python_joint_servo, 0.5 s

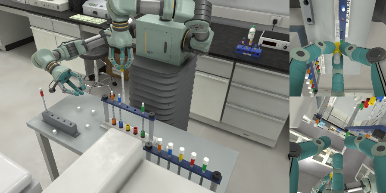R joints 65 44 -48 82 -83 88 6, 557 -142 240, 2 90 -43, -100 2 1, 24, tips 0 -20 146, 17 10 147, -17 10 147. L joints 129 14 -104 80 -90 114 -125, 480 39 381, 1 0 -100, -86 -50 -1, 8, tips 0 11 146, 11 -6 146, -10 -6 146. Torso joints 337. Base. Camera 1181 557 831, -71 -42 -57, -51 86 1
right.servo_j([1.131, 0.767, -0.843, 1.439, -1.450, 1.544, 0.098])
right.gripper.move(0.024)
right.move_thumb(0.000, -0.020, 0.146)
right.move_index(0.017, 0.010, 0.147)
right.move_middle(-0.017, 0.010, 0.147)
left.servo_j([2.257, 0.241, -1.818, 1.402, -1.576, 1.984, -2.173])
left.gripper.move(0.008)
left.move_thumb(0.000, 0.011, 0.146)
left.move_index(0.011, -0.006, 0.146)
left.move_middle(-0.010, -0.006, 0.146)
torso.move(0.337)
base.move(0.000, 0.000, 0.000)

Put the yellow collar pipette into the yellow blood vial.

right.servo_j([1.469, 0.800, -1.135, 1.296, -1.734, 1.868, -0.028])
right.move_thumb(0.000, -0.021, 0.147)
right.move_index(0.017, 0.010, 0.146)
right.move_middle(-0.018, 0.010, 0.147)
left.servo_j([2.271, 0.278, -1.804, 1.467, -1.565, 1.986, -2.151])
left.gripper.move(0.000)
left.move_thumb(0.000, 0.004, 0.142)
left.move_index(0.001, 0.000, 0.140)
left.move_middle(-0.001, -0.001, 0.141)
